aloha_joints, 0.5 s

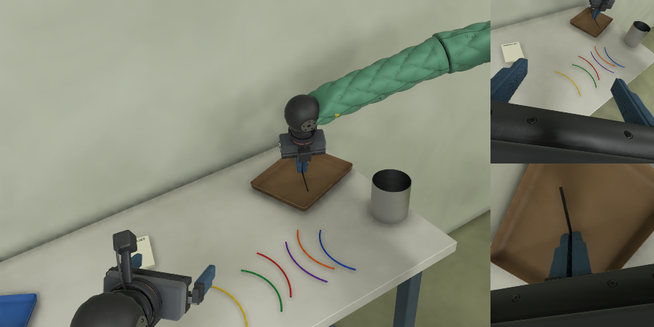R joints -28 114 22 115 -91 76 100, 671 -548 50, 14 -26 -96, -88 -47 1, 3. L joints 58 31 -22 121 -87 82 -7, 660 66 287, 19 -88 -44, -98 -18 -5, 110. Torso joints 490. Camera 271 528 884, 38 -72 -58, -91 -41 -9
[1.019, 0.542, -0.376, 2.119, -1.522, 1.424, -0.123, 1.00, -0.490, 1.998, 0.389, 2.014, -1.594, 1.332, 1.744, 0.03, 0.490]

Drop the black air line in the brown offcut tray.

[1.019, 0.542, -0.376, 2.119, -1.521, 1.424, -0.123, 1.00, -0.536, 1.996, 0.378, 1.979, -1.627, 1.274, 1.706, 0.00, 0.490]
